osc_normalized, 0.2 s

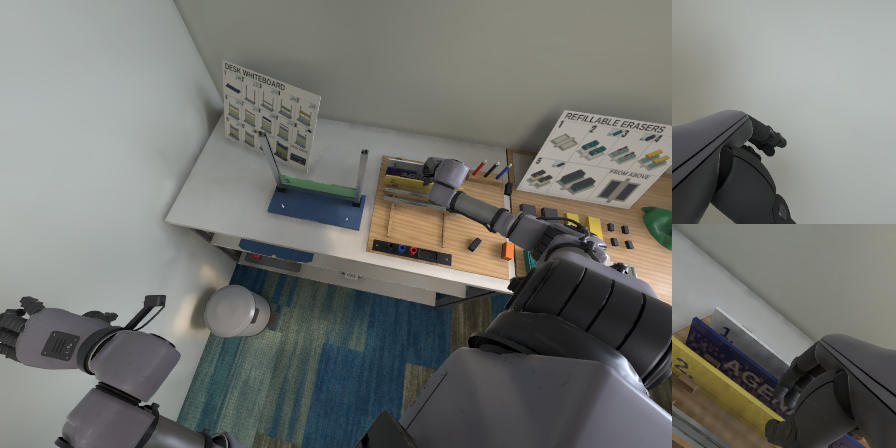R 345 -653 81, 1 -2 -100, 58 -81 2, 21, tips 15 29 124, 22 65 126, 5 65 125, -11 40 66, -27 38 59. L 560 273 397, 65 28 -71, -56 -45 -69, 96, tips 15 12 123, 26 -105 124, 5 -106 125, -16 -106 122, -40 -102 103. Base. Camera 202 -41 869, 29 -28 -92, -70 -71 0

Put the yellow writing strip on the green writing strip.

[-0.005, 0.001, -0.094, 0.000, 0.000, 0.000, 0.56, 0.000, 0.000, 0.000, 0.000, 0.000, 0.000, 0.000, 0.000, 0.000, 0.000, 0.000, 0.000, 0.000, 0.000, 0.000, 0.000, 0.000, 0.000, 0.000, 0.000, 0.000, -1.00, 0.000, 0.000, 0.000, 0.000, 0.000, 0.000, 0.000, 0.000, 0.000, 0.000, 0.000, 0.000, 0.000, 0.000, 0.000, 0.000, 0.000, 0.000]
